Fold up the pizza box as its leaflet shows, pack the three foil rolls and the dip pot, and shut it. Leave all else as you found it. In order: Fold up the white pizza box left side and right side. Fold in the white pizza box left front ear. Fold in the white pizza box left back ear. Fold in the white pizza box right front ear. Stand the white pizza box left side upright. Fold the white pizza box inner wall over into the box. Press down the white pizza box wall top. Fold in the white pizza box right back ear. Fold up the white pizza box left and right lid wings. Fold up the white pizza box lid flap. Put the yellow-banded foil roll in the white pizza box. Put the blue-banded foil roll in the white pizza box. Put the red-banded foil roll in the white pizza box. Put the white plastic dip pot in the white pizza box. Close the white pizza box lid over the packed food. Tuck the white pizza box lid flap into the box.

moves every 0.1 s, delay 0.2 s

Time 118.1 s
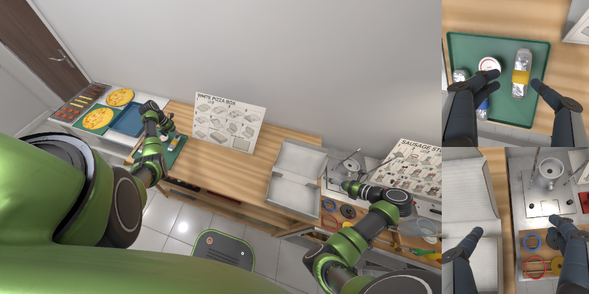C557 R645691320519583552594500466111t500435646i512563647m488563647e577652239 L422700403491598518594514469051t500534645i512467647m488467647e433637315

Rm500501500
hold
hold
hold
hold
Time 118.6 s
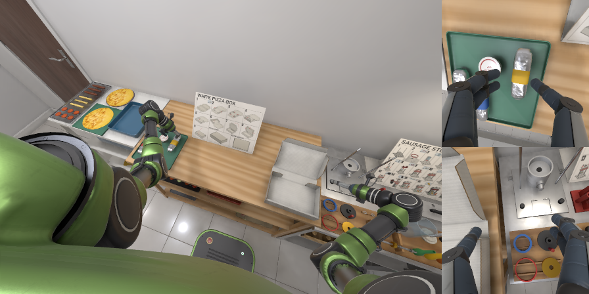C557 R653693317520583552593500464117t500433645i512567647m488566647e582650240 L422700403491598518594514469051t500534645i512467647m488467647e433637315

L501518496506499499500t500502500i500498500m500498500
L502536494511499499500
L502548493510499499500
L501546496
L500532498
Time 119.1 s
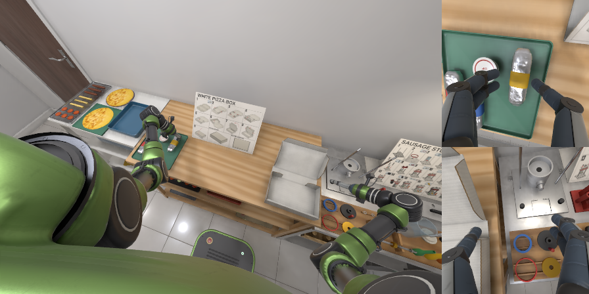C557 R653693317520583552593500464117t500433645i512567647m488566647e582650240 L422707402492597524595515471053t500536645i512465647m488466647e434639312

hold
hold
Lt500496500i500504500m500505500
Lt500488501i500512500m500512500
L499502499i500512500m500512500
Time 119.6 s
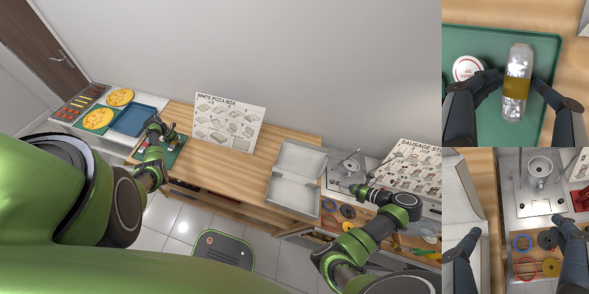C557 R653693318520583552593500464117t500433645i512567647m488566647e582650241 L422717402492596528595516472054t500536645i512465647m488465647e434640311

Lt500499500i500501500m500502500
Lt500498498i500500499m500503498
Lt500493497i500503498m500507497
Lt500490497i500507498m500509497
Lm500508498
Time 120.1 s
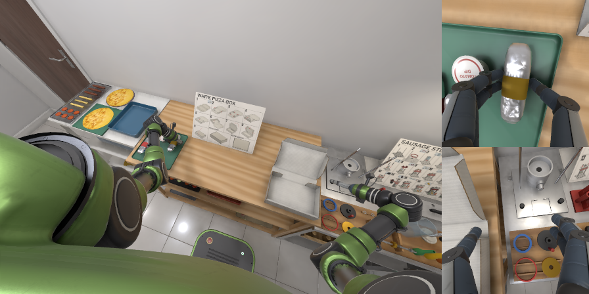C557 R653693318520583552593500464117t500433645i512567647m488566647e582650241 L422717402492596528595516472040t500530645i512472646m488472647e433640311

Lt500490498i500507499m500510498
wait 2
L499485499
L500469499
L501451499
L504444496t500494500i500504499m500507499
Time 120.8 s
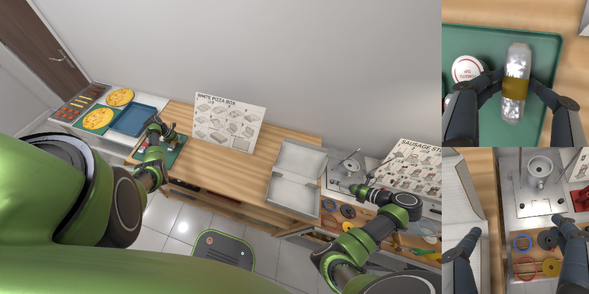C557 R653693317520583552593500464117t500433645i512567647m488566647e582650241 L422717402492596527595516472037t500527644i512474646m488473646e434641310

L510451493t500493499i500505499m500508499
L517463490t500492498i500506498m500509498
L532479483500501500500t500490497i500507498m500510497
L545489477
L555496472t500489497i500508498m500511497
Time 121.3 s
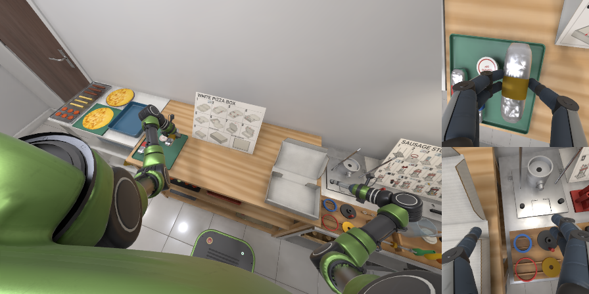C557 R653693317520583552593500464117t500433645i512567647m488566647e582650241 L425698400492596528595516472037t500528645i512474646m488473647e436643306

L559498470
L561499469
L561500469
L561501469
L561501469500501499500
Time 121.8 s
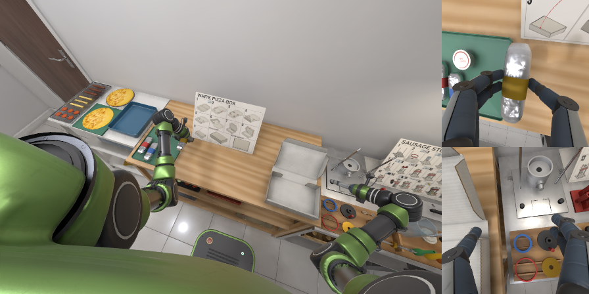C557 R653693317520583552593500464117t500433645i512567647m488566647e582650241 L446695390492596528594517471036t500527645i512475646m488473647e444650294

L561500469
L560500469
L560500469
L560500469
L561500469
